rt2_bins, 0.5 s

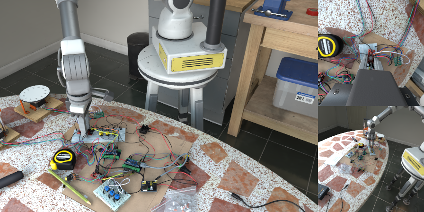R 391 311 25, 5 -11 -99, -31 -95 9, 19. Camera 313 984 625, -18 -77 -62, -97 22 1

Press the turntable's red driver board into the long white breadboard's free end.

0 129 128 128 125 128 140 225
